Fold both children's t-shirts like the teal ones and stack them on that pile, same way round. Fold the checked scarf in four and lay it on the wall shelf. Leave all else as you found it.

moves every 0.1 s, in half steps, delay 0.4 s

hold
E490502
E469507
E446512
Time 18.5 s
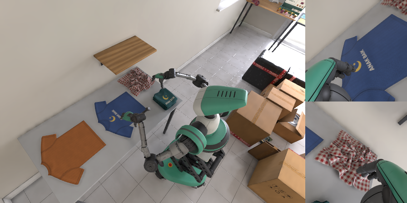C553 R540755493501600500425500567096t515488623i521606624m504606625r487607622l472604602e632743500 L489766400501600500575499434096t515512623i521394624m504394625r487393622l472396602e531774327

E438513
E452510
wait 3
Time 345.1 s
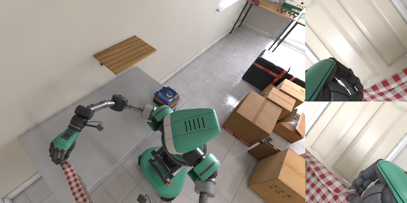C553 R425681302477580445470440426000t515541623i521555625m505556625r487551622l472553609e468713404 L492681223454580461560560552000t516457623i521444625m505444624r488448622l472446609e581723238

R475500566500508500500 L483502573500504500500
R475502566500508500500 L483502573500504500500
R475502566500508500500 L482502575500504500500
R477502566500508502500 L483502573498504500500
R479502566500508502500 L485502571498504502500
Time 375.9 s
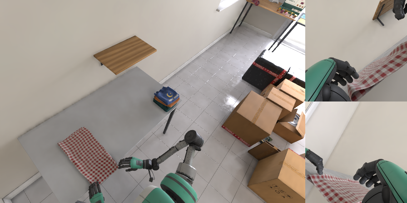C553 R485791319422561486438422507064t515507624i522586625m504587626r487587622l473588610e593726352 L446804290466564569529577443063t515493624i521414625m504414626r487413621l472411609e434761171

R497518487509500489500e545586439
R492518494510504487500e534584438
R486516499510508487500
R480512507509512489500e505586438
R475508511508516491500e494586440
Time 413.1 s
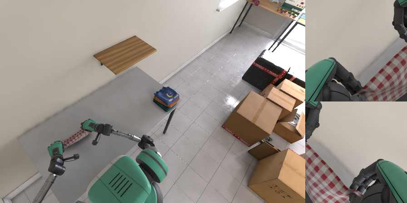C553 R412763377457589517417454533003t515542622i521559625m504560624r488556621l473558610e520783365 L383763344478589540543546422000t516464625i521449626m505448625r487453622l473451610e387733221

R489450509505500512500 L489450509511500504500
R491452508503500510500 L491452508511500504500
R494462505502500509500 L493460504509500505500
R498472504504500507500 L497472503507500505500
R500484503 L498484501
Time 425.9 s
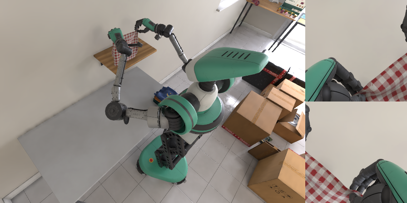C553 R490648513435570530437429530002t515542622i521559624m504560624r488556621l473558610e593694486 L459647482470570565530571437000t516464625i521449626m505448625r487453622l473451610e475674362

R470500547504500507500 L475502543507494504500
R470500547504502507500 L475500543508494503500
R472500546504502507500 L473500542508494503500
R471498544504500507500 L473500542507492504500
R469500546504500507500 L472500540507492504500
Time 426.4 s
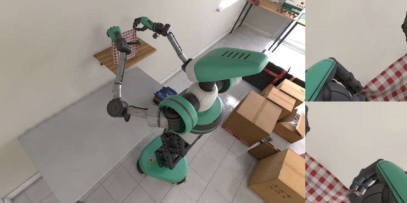C553 R486648520433567531439426529002t515542622i521559624m504560624r488556621l473558610e592692486 L455648489466568566530574440000t516464625i521449626m505448625r487453622l473451610e476675368

R469500546505502509500 L471500542507494504500
R468500544505502509500 L471502542508494506500
R466500543504500507500 L471502542510494505500
R466500543503502509500 L468500542508494503500
R465500544503504509500 L464500543507494504500
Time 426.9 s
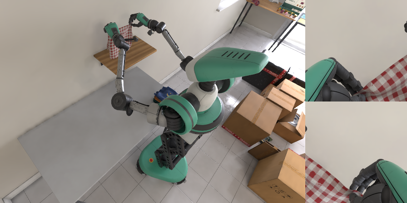C553 R477648533429562533444421526002t515542622i521559624m504560624r488556621l473558610e588687487 L448648501460562568531578446000t516464625i521449626m505448626r487453622l473451610e480675379

R462502544504506507500 L464502543507494504500
R462502541504506507500 L462502541507494504500
R464506537504504507500 L464504540507494504500
R469508537504504507500 L468510536507496504500
R482522531e468456481 L481524526e537460542
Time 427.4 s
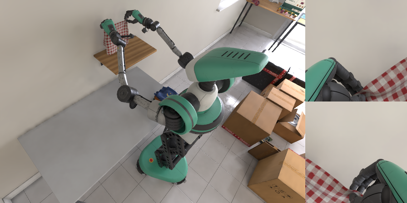C553 R467648546425556536450417524002t515542622i521559624m504560624r488556621l473558610e581679486 L438648513454556569531583454000t516464625i521449626m505448626r487453622l473451610e487672391

R494536522500504500500 L491538514e526478528
R501538501 L499534499500498500500e500516497
R510528488500500497500 L512530489497500500500e474544475
R516530482 L517530483496500498500
R520528478499498499500e532558511 L520528481
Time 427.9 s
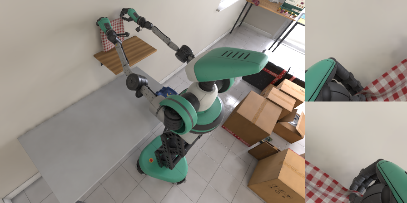C553 R459651556423550540456413523002t515542622i521559624m504560624r488556621l473558610e573664483 L429651523450550570529586459000t516464625i521449626m505448626r487453622l473451610e498661405

R526534475497496497500 L525534477497502497500
R530538474497496494500 L529538475494504497500
R530538474 L530538474494504497500
R530538474499496496500 L529540472497504497500
R530538474497496494500 L529540472496504496500
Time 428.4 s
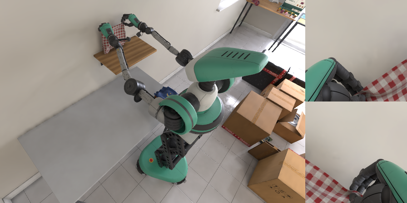C553 R461660554425552540454415524002t515542622i521558624m504560624r488556621l473558610e577675485 L432660521450552569530586458000t516464625i521449626m505448626r487453622l473451610e494671400

R530538474497496494500 L529538475494504497500
R530540474497496494500 L529538475494504497500
R530540474496496493500 L529538475494504497500
R528540474496496493500 L528538474493504496500
R528538474497496494500 L528538474493504496500
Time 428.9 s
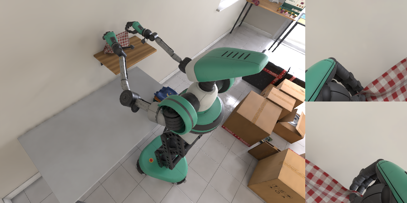C553 R469671547426556537450417525002t515542622i521559624m504560624r488556621l473558610e586691484 L440671514454556569532583453000t516464625i521449626m505448626r487453622l473451610e489683388

R529538475497496494500 L529540475494504497500
R526534478497496494500 L526534478494504497500
R520526484 L519526482
R512514489497498497500 L512514489
R504506496 L504506496499500499500
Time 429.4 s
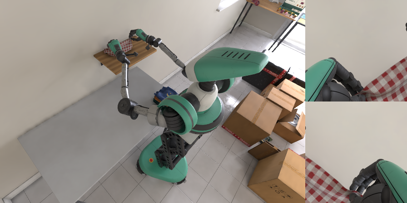C553 R478682540428561533444421525002t515542622i521559624m504560624r488556621l473558610e595701481 L449682507458562567532579448000t516464625i521449626m505448626r487453622l473451610e487691379

L500500500
hold
hold
R504504496 L504504496499502499500
R510510493500500497500 L509512492497502497500
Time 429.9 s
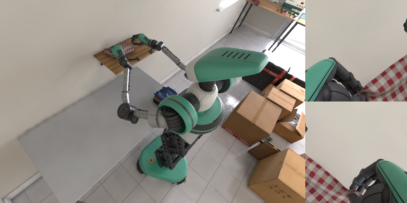C553 R482688536430564530441423526002t515542622i521559624m504560624r488556621l473558610e601705480 L453688503460564566533577445000t516464625i521449626m505448626r487453622l473451610e487694374

R516516488497498494500 L515518486494502497500
R517522483496498493500 L517522483494502497500
R519526482497498494500 L519524482494502497500
R520526484499498493500 L519526482493502496500
R520524484497498491500 L519526485493502496500
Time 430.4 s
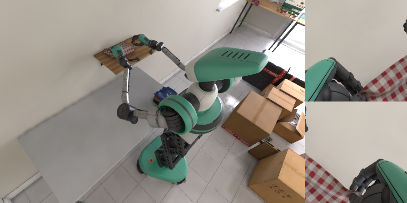C553 R483690535431565530440424526002t515542622i521559624m504560624r488556621l473558610e603706480 L454690502462566565534575443000t516464625i521449626m505448626r487453622l473451610e487695373

R517526483496498490500 L519526485493502496500
R517528483496498490500 L517526483490502495500
R517524483496498490500 L517526483489502494500
R516520488496498493500 L515520486492502494500
R512514492497498494500 L510514490494502497500
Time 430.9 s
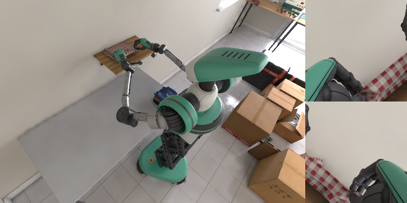C553 R489697530435571527434430527002t515542622i521559624m504560624r488556621l473558610e608710478 L460697497466571562535570438000t516464625i521449626m505448626r487453622l473451610e486697368

L507506496
R501502499
hold
hold
hold
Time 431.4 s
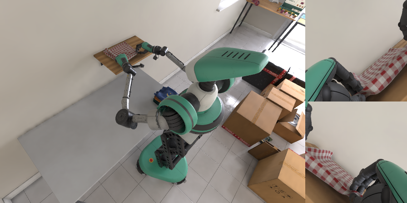C553 R493703527440576524429435528002t515542622i521559624m504560624r488556621l473558610e612711478 L464703493469576557536565433000t516464625i521449626m505448625r487453622l473451610e486697365

R503500497499500499500 L503502497499500499500
R506502494 L506504494
R507504493499500496500 L507504493499498499500
R509506492 L507502493496498498500
R507504493499500499500 L507504493
R507504493497500497500 L507504493499500499500
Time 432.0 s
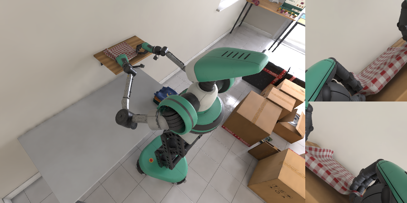C553 R493703526440577523428436528002t515542622i521559624m504560624r488556621l473558610e612711478 L464704493470577556537564432000t516464625i521449626m505448625r487453622l473451610e486698365

R506502494 L506504494499500499500
hold
hold
hold
R500496500t501504499i500496499m500499500r500501500 L500496500t500487495i499508497m500503498r500499500l499498500
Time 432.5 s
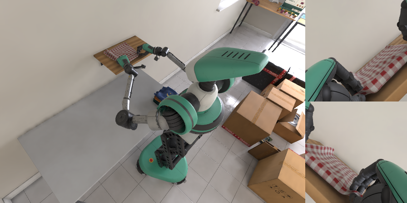C553 R495705524443579522427439529002t515542622i521559624m504560624r488556621l473558610e614712477 L466705491470579554538562431000t516464625i521449626m505448625r487453622l473451610e486698364

R500494500t501497501i500499500m500501501r500504500l499504500 L500494500t499491498i500503499m500500499r500496500l500496500
R500492500t500486502i500508501m500507501r500509500l500507500 L500492500t499502499i500490501m499492500r500488500l499488500
R500490500t500490502i500504501m500502501r500506500 L501490499t499499500i500495500m500496500r500493500l502495499
R501490499t500486501i500509500m500507500r500509500l500509500 L501490499t499505499i500488499m500491500r501493499l500492500
Rt500491500i500507500m500506500r500507500l500508500 L501494499t499510500i500488499m500489500r500492500l500492500
R501496499t500493500i500506500r500506500 L501496499t499512500i500487499m500488500r500486500l498486500
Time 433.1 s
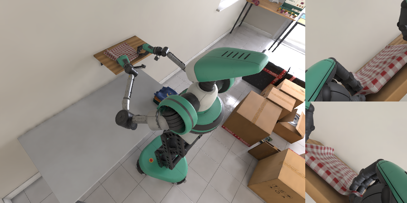C553 R495704524443579522427439529008t515538623i521560625m504562625r488560621l472561610e613711477 L466704491470579554538562431001t516463625i521447626m504446625r487449622l472447609e486698364

R501498499t500497500 L501498499t500509500i500492500l500489500
Li500497500m500496500l500492500
R501500499
hold
hold
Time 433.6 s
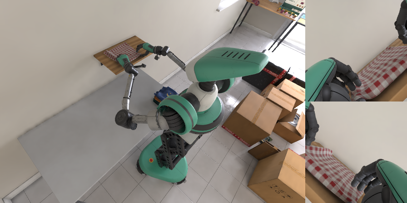C553 R496703524443579522427439529031t515524624i521570625m504570625r487570622l473572610e613711478 L467703491470579554538562431028t515474624i521431625m504431625r487432621l472431609e485697364

R509498495r500501500l500501500 L507498490t500501500i500499500r500499500l500499500
R519496488t500498500i500502500m500501500r500502500l500502500 L515496481t500502500i500498500m500498500r500498500l500498500
R530494482 L522492471e492498474
R540488481t500497500i500503500m500503500r500503500l500503500 L524488464t500503500i500497500m500497500r500497500l500497500
R544482486l500503500 L521482461t500503500
R543478493t500498500i500502500m500503500r500502500l500503500 L515478461t500503500i500497500m500497500r500497500l500497500
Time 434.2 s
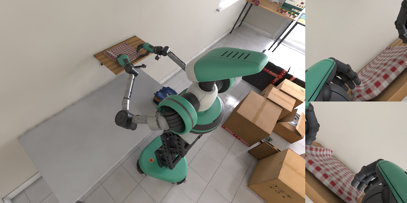C553 R497702523443579522427439529032t515523624i521570625m504570625r487571622l473572610e614711477 L468703490470579554538562431031t515476624i521430625m504430625r487429621l472427609e485697363

R542476498t500497500i500503500m500503500r500503500l500503500 L508476459t500503500i500497500m500497500r500497500l500497500
R541476500 L504474458t500503500m500497500r500497500l500497500
R540478501t500496500i500503500m500503500r500504500l500503500 L503478456t500504500i500497500m500497500r500497500l500497500
R538482502501500499500r500502500 L501482458497502500500
R537484501500500497500t500496500i500503500m500503500r500503500l500504500 L498484458t500503500i500497500m500497500r500497500l500497500
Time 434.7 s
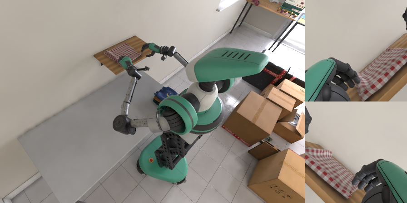C553 R508698520442579522427438529038t515520624i521574625m504574625r487574622l472576610e623712477 L473698480470579554538562431039t515480624i521426625m504426625r487426621l472423609e484697355

R538486502t500498500l500502500 L497486456499500499500t500502500
R537488504t500496500i500504500m500504500r500504500l500504500 L496488455t500503500i500497500m500497500r500496500l500497500
R535488502499498499500t500498500i500502500m500502500r500502500l500502499 L493488455499500499500
R534488504t500496500i500504500m500504500r500504500l500504500 L490488454t500504500i500496500m500497500r500496500l500496500
R534490507500500497500t501498500i500502500m500502500r500502500l500502500 L489490453497500500500t501502500i500498500r500498500l500498500
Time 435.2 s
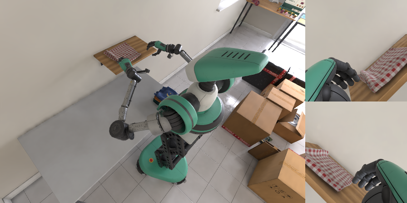C553 R519693520443579523426439529047t515516624i521578625m504578625r487578622l472581610e633710478 L473693468471579553538561430048t515484624i521422625m504422625r487421621l472419609e481694345

R534494507t501496500i500504500m500504500r500504500l500503500 L484492451497500500500t501504500i500496500m500496500r500497500l500497500e499462446
R531494506499500499500t500498500i500502500m500502500r500502500 L483494453t500502500i500498500m500498500r500499500
R524496505499500499500t500497500i500503500m500503500r500503500l500503500 L485496461499500499500t500503500i500497500m500497500r500497500l500497500
R517498503 L489498471r500498500
R508498503 L495500486
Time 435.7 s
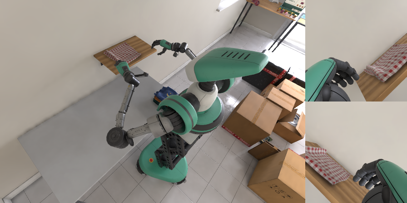C553 R528690521444580522425440529056t515512624i521582625m504582625r487583622l472585610e642707478 L470690455471580552538560430055t515488624i521418625m504418625r487417621l472415609e480688331

R503500503
L499500501
hold
hold
hold
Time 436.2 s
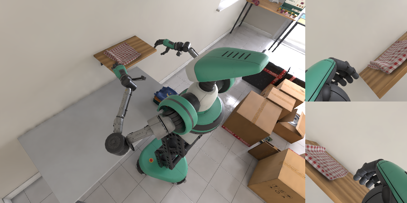C553 R533689522445581522425441529062t515509624i521585626m504585625r487586622l472589609e647705478 L467690447472581552539559429062t515491624i521415625m504415625r487414621l472411609e481681321

hold
hold
hold
hold
hold
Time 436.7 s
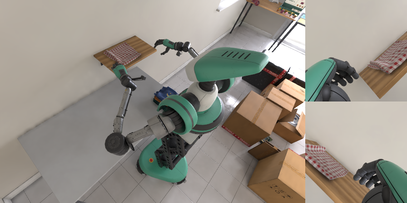C553 R533689522445581522425441529062t515508624i521585626m504586625r487586622l472588609e647705478 L467690447472581552539559429062t515491624i521415625m504415625r487414621l472412609e481681321

hold
hold
hold
hold
hold
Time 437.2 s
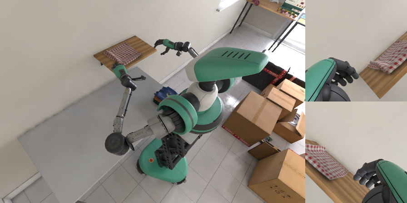C553 R533689522445581521425441529062t515508624i521585626m504586625r487586622l472588609e647705478 L467690447472581552539559429062t515491624i521415625m504415625r487414621l472412609e481681321

done
